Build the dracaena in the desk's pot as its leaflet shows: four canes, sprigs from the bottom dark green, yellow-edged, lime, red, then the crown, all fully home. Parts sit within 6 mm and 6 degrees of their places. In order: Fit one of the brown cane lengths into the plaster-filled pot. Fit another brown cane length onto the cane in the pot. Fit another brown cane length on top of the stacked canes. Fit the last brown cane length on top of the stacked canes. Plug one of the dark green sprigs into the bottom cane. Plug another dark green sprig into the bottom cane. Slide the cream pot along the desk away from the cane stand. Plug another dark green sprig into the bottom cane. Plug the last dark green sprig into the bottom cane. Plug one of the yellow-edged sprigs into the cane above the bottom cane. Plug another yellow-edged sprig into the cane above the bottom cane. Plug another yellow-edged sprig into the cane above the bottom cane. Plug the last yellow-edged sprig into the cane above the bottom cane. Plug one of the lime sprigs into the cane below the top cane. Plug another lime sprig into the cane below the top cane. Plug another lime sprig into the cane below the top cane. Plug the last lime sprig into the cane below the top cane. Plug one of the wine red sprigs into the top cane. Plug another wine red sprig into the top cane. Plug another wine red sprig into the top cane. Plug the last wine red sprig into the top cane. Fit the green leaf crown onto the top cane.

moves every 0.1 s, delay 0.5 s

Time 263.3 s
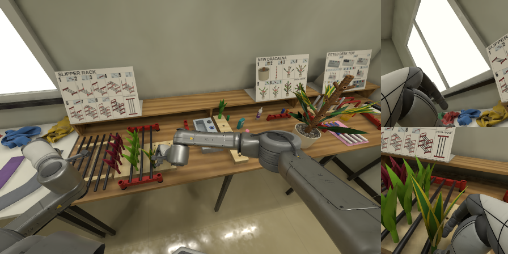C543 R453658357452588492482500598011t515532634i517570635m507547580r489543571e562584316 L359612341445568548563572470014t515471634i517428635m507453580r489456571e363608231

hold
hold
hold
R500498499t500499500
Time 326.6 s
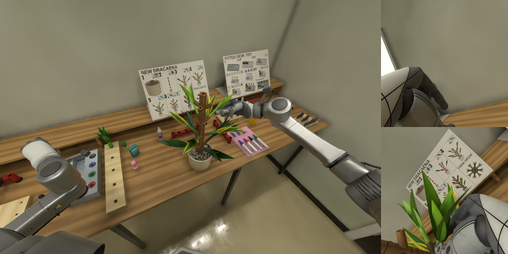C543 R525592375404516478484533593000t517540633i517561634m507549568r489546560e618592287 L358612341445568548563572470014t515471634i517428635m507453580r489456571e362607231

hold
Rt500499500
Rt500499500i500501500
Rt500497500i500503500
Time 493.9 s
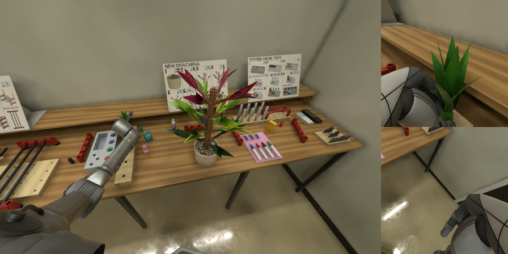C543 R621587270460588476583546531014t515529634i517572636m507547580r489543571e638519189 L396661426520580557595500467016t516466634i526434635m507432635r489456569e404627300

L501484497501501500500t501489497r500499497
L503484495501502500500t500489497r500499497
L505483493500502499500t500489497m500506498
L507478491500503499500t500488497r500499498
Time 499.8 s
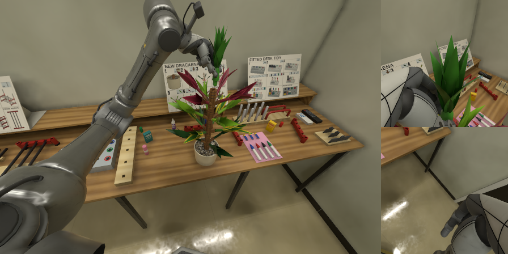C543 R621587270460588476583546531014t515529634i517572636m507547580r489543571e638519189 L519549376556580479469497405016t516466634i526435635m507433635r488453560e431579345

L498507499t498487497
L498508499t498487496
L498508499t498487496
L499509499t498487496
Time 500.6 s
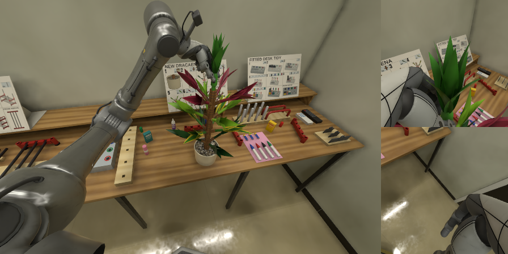C543 R621587270460588476583546531014t515529634i517572636m507547580r489543571e638519189 L518554375554581477467495406016t516466634i526435635m507433635r488453560e429582343

Lt498487496
Lt498487496
Lt498487496
Lt499494498i499502499m500504498
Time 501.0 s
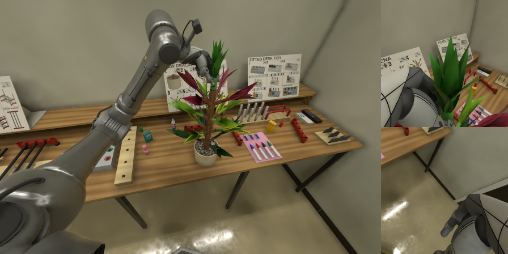C543 R621587270460588476583546531014t515529634i517572636m507547580r489543571e638519189 L518558375554581477467495406016t516466634i526435635m507433635r488453560e428585342

Lt500499500i500500501m500501500
Lt500501500i500499500m500499500
hold
Li500499500m500499500
Lt500501500i500498500m500498500
Lt499505500i500495500m500495500
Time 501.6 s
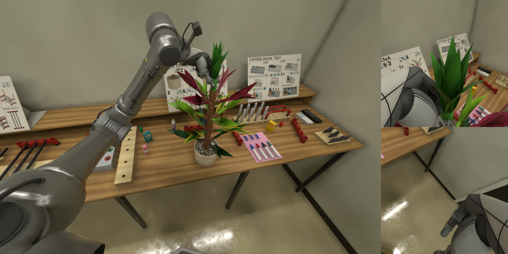C543 R621587270460588476583546531014t515529634i517572636m507547580r489543571e638519189 L518559376554581477467495406016t516467634i526435635m507433635r488453560e428585342

Lt499509500i500491500m500491500r500502505
Li500491500r500501505
Lr501501506
Lr501501505
Li500499500r500501505
L496498500r500502504
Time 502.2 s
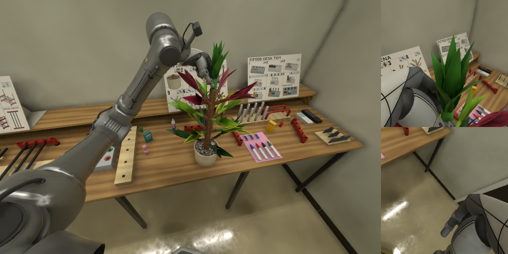C543 R621587270460588476583546531014t515529634i517572636m507547580r489543571e638519189 L518559375554581477467495406022t515469634i526431635m507429635r488453560e428585342

L492496501
L487494502
L485492503
L484492504
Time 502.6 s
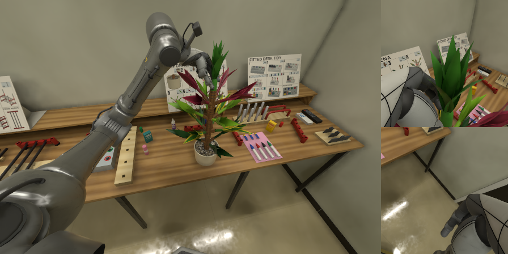C543 R621587270460588476583546531014t515529634i517572636m507547580r489543571e638519189 L518559375554581477467495406038t514477634i526423635m507422635r489455567e428585342

L485492504
L485491503501500500500
L485487503503501500500
L483483503505502500500
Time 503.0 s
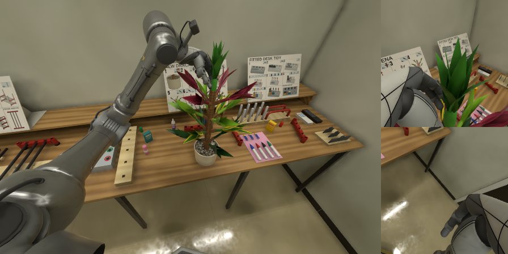C543 R621587270460588476583546531014t515529634i517572636m507547580r489543571e638519189 L515558376554581477467495406038t514477634i526422635m507422635r489457571e426585342

L480478503506504498500
L473480496505505495500
L466489484503506492500
L465496473499504493500
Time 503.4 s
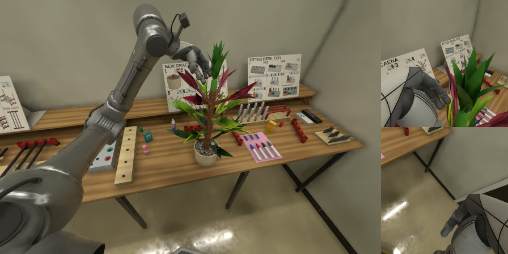C543 R621587270460588476583546531014t515529634i517572636m507547580r489543571e638519189 L510555378554581477467496406038t514477634i526422635m507422635r489457571e423583342

L472496466496499498500e469500489
L483493468494495503500e466480494
L493491474494495506500e472468499
L497492483495496506500e482469501
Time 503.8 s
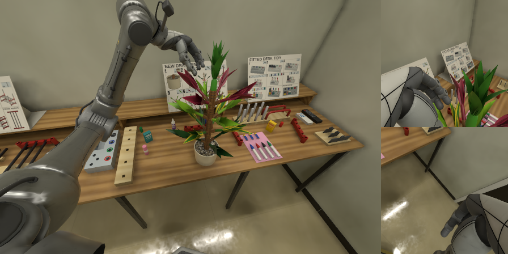C543 R621587270460588476583546531014t515529634i517572636m507547580r489543571e638519189 L501547379556581481462504407038t514477634i526422635m507422635r489457571e417580342

L498494489497497505500
L498496494
L498498497499500501500
hold
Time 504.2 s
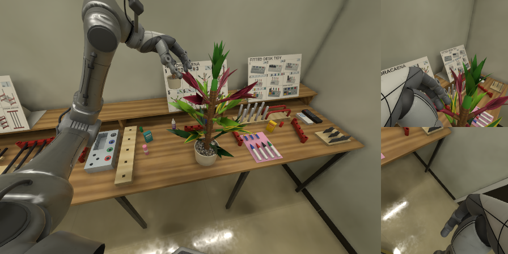C543 R622587270460588476583546531014t515529634i517572636m507547580r489543571e638519189 L490544367559578478463502407039t514477634i526422635m507422635r489457571e404580337

L499499499
hold
hold
hold
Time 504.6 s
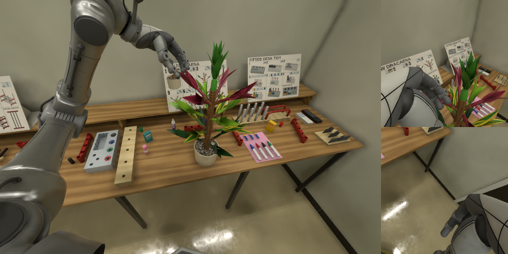C543 R621587270460588476583546531014t515529634i517572636m507547580r489543571e638519189 L489542362555581477468496406039t514477634i526422635m507422635r489457571e399571338

L499500499
hold
hold
L499499498
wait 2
L494499496e493497497
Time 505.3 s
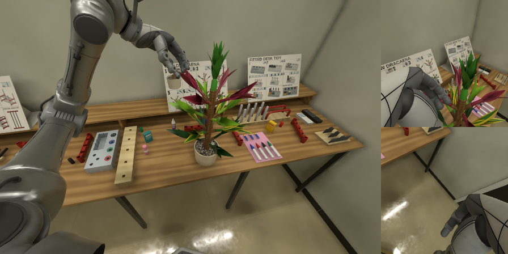C543 R621587270460588476583546531014t515529634i517572636m507547580r489543571e638519189 L490542362554581477467495406039t514477634i526422635m507422635r489457571e399571338

L489497493e483492493
L482495488e474489488
L476494484
L469493480
L466492478
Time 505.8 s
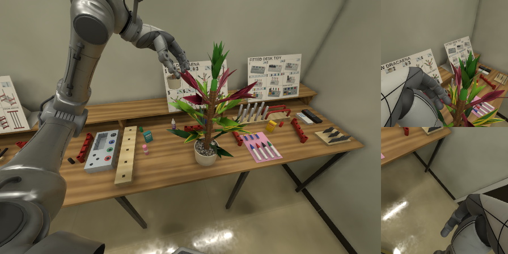C543 R621587270460588476583546531014t515529634i517572636m507547580r489543571e638519189 L490542362554581477467495406039t514477634i526422635m507422635r489457571e399571338

L468492479
L474494482
L481496487
L487497492
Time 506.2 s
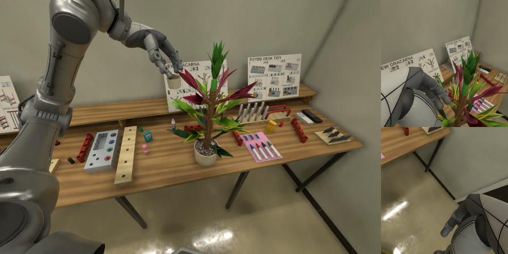C543 R621587270460588476583546531014t515529634i517572636m507547580r489543571e638519189 L483541357554581477468495406039t514477634i526422635m507422635r489457571e390567333

L493498496
L498499498
hold
hold
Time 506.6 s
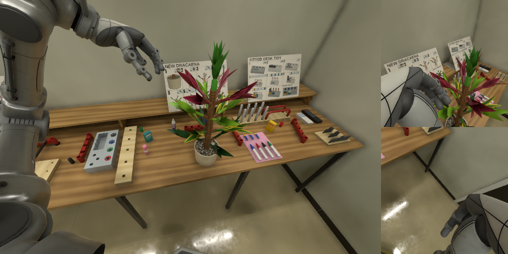C543 R622587270460588476583546531014t515529634i517572636m507547580r489543571e638519189 L471538349555581477468495405039t514477634i526422635m507422635r489457571e379566326

hold
hold
hold
hold
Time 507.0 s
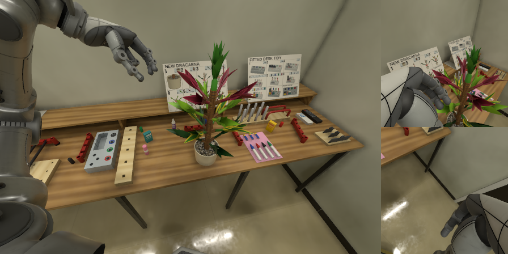C543 R622587270460588476583546531014t515529634i517572636m507547580r489543571e638519189 L467537347554581477467495406039t514477634i526422635m507422635r489457571e377566324

hold
hold
hold
hold
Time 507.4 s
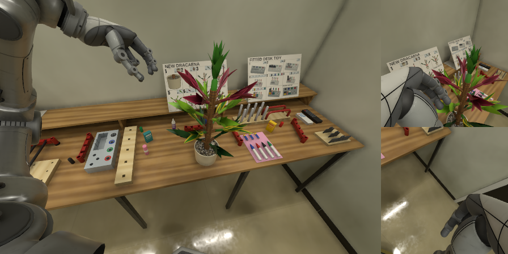C543 R622587270460588476583546531014t515529634i517572636m507547580r489543571e638519189 L467537347554581477467495406039t514477634i526422635m507422635r489457571e377566324

hold
hold
hold
hold
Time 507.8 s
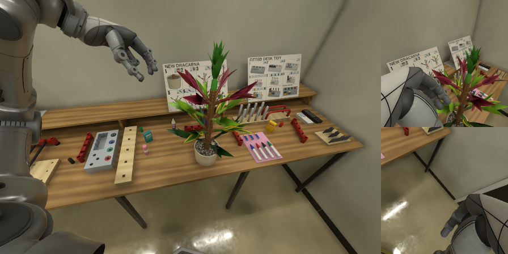C543 R622587270460588476583546531014t515529634i517572636m507547580r489543571e638519189 L467537347554581477467495406039t514477634i526422635m507422635r489457571e377566324

done
